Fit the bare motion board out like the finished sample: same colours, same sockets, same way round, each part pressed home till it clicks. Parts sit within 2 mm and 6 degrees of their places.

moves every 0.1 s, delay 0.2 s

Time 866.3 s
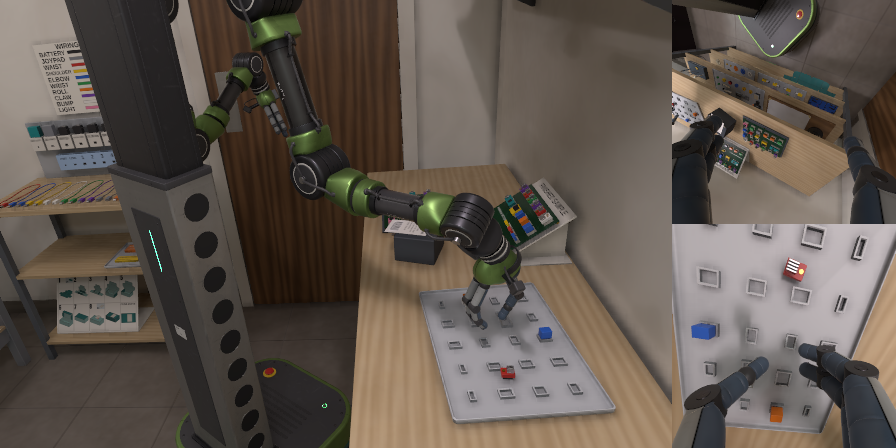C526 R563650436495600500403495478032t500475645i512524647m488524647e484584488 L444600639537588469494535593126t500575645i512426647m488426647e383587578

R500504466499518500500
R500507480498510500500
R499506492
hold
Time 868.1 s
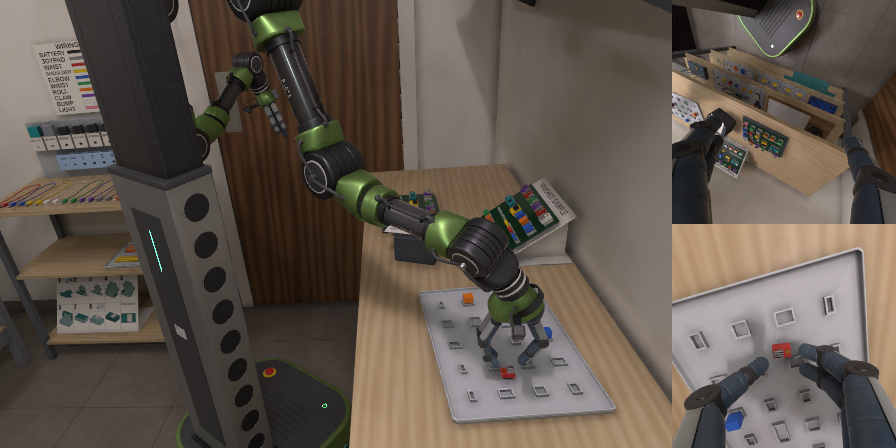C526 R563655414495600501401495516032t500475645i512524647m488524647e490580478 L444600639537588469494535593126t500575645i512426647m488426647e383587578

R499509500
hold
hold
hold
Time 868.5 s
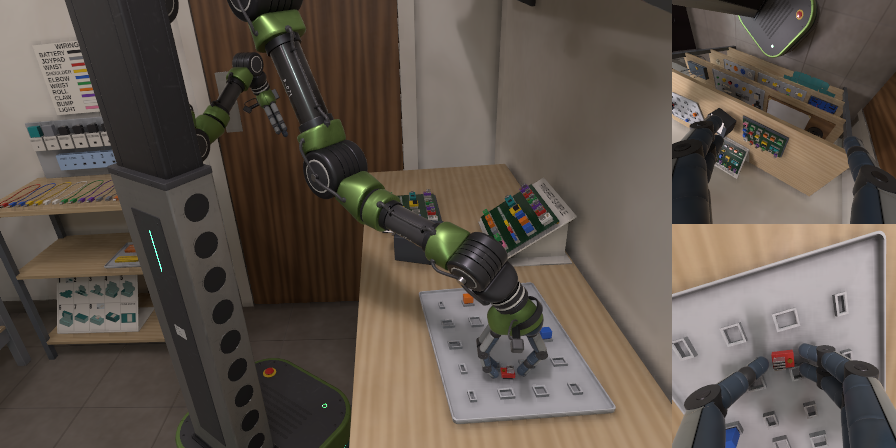C526 R563660414496600501402496517032t500475645i512524647m488524647e491579477 L444600639537588469494535593126t500575645i512426647m488426647e383587578

Rt500504500i500495500m500495500
Ri500494500
Rt500504501m500495500
Rt500504501i500495500m500495500
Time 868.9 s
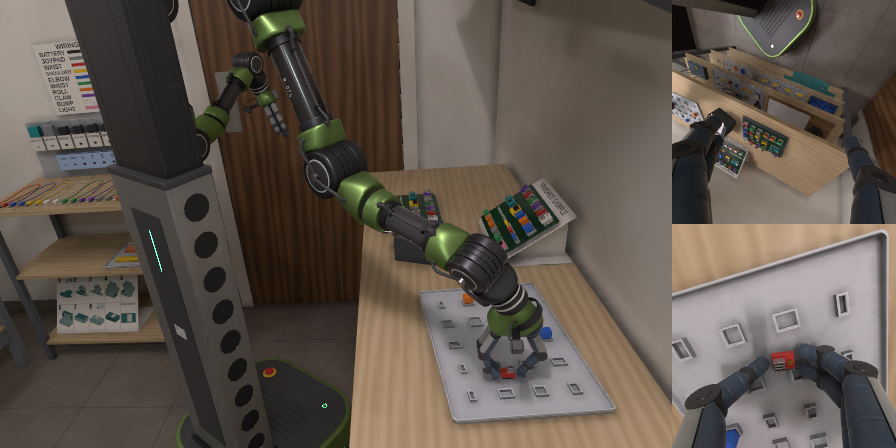C526 R563661414496600501402496517029t500476645i512522647m488522647e491579477 L444600639537588469494535593126t500575645i512426647m488426647e383587578

Rt500501500i500499500m500499500
Rt500505498i500495499m500496499
Rt500509496i500492497m500493497
Rt500511496i500490497m500491497
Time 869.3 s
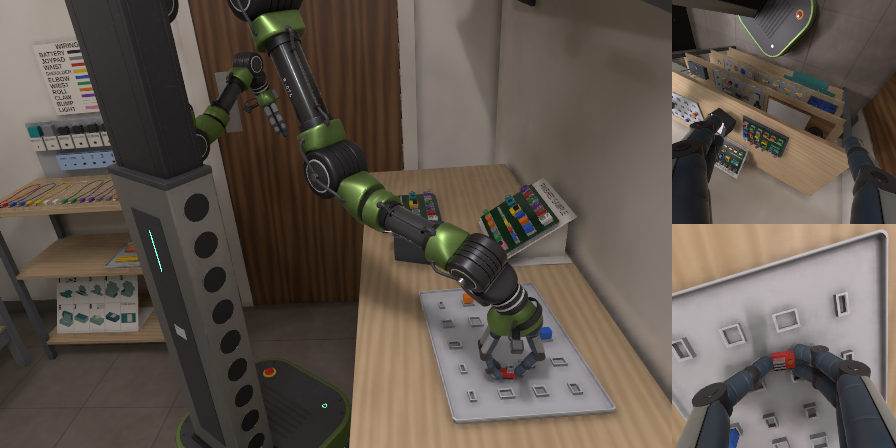C526 R563661414496600501402496517022t500479646i512518647m488518647e491579477 L444600639537588469494535593126t500575645i512426647m488426647e383587578

hold
Ri500491497
hold
hold
R498497500
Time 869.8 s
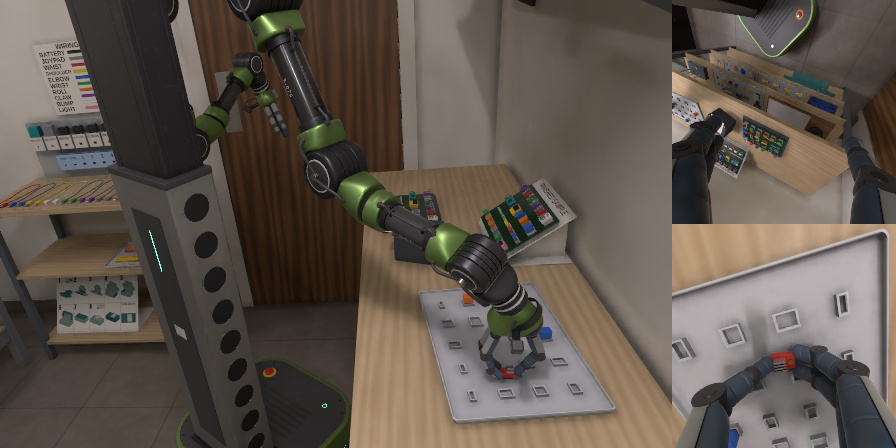C526 R563661414496600501402496517019t500481645i512517647m488517646e491579477 L444600639537588469494535593126t500575645i512426647m488426647e383587578

R498483500
R498469501500499500500
R499467505500495500500
R499475512500489500500
R498487523500479500500
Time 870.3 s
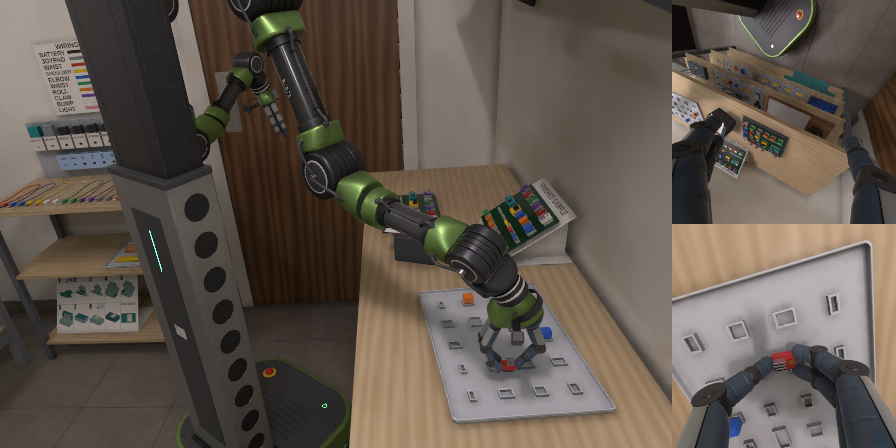C526 R563655414496600501401496516019t500481645i512517647m488517646e490580478 L444600639537588469494535593126t500575645i512426647m488426647e383587578

R498494534500469500500
R498497546500457500500
R498499555500449500500
R497499560500444500500
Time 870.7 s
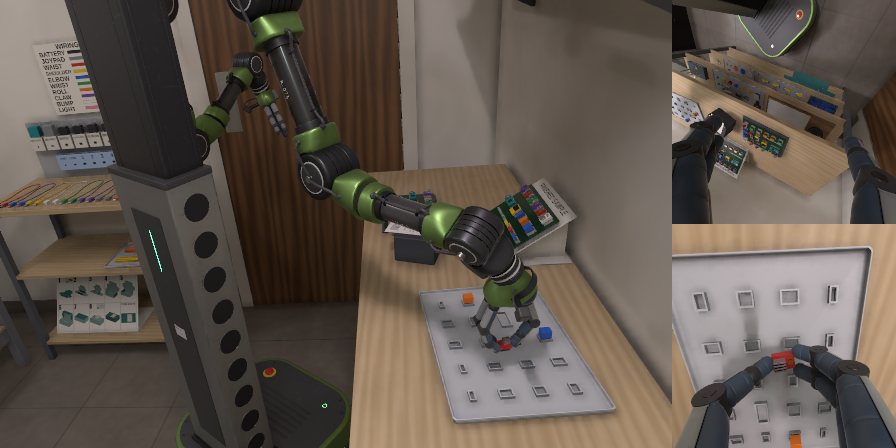C526 R563650423496600499401496489019t500481645i512517647m488517646e488582481 L444600639537588469494535593126t500575645i512426647m488426647e383587578

R497499563501442500500
R497499564501441500500
R496500564501440501500
R496500564499441499500
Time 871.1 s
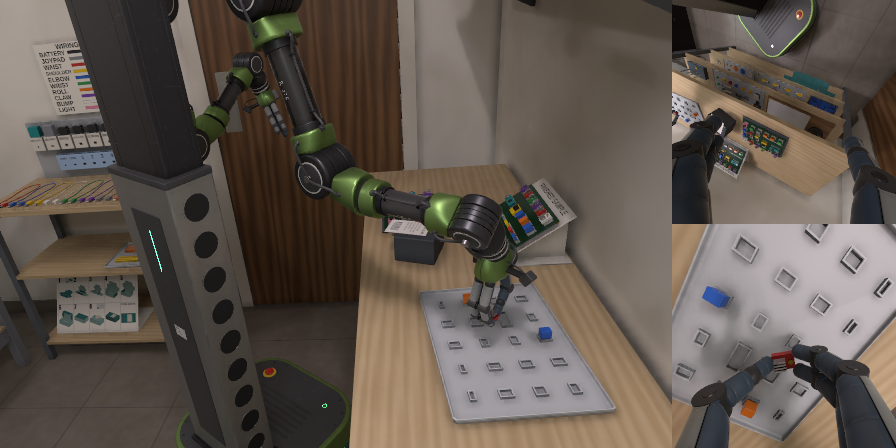C526 R563650444497600496429495430019t500481645i512517647m488517646e486584487 L444600639537588469494535593126t500575645i512426647m488426647e383587578

R496499564497443498500
R496499565495444495500
R496499564494445493500
R495500564492446490500
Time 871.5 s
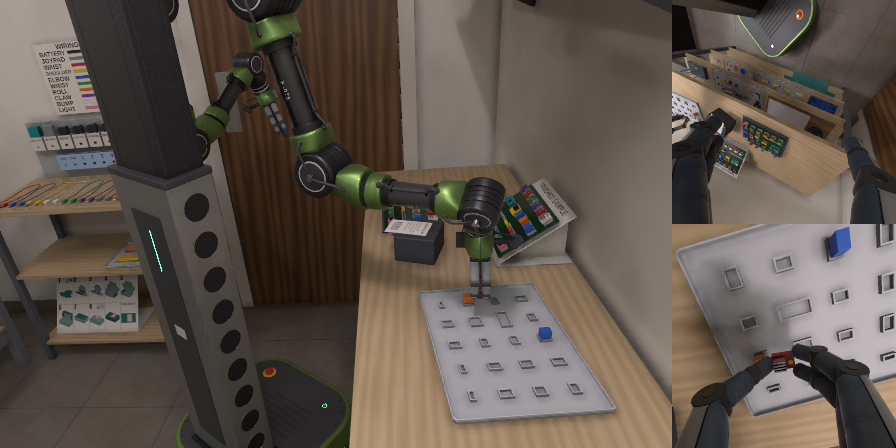C526 R563650466503600492491493401018t500481645i512517647m488517646e485585493 L444600639537588469494535593126t500575645i512426647m488426647e383587578

R495499564490446488500
R494495564489445486500
R494489563488443484500
R494481562488442483500
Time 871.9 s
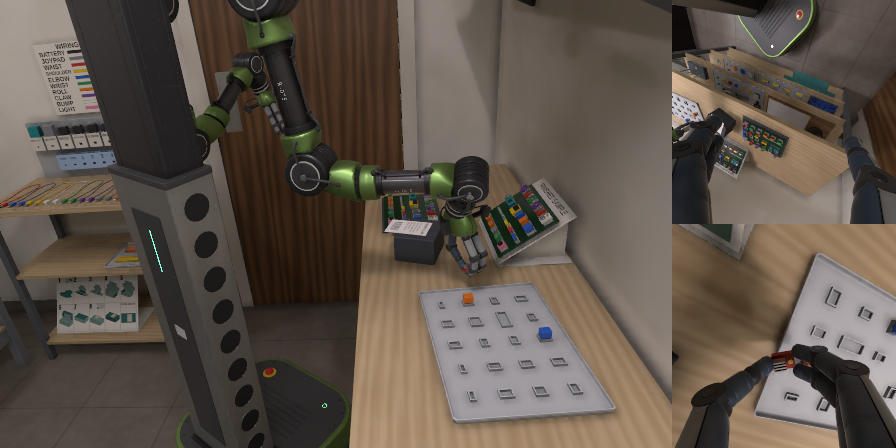C526 R562650489521597489552479417018t500481645i512517647m488517646e477587501 L444600640537588469494535593126t500575645i512426647m488426647e383587578

R495476561488440483500t500509497i500490496
R496474559487439485500
R496475558486439487500
R497479557484438490500
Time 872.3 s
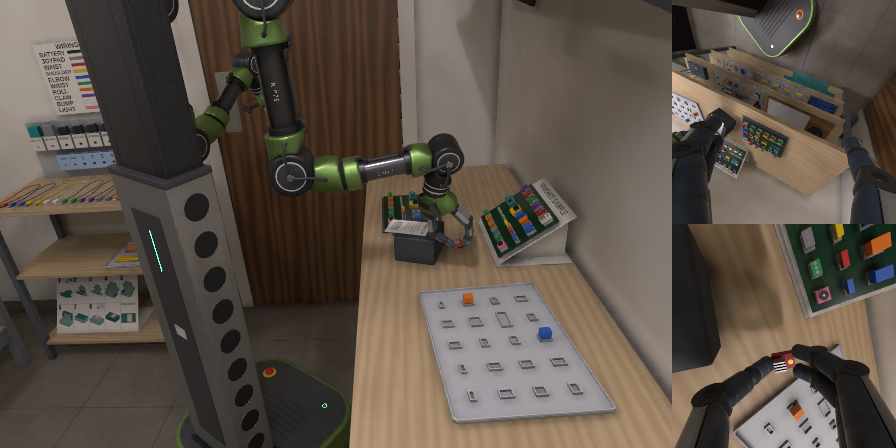C526 R562643511545589498586456474018t500481645i512516646m488516646e466587504 L444600640537588469494535593126t500575645i512426647m488426647e383587578

R498483557483438492500
R498489557482438496500
R499494558481439500500
R499500561479440505500t500506499i500493498m500496499
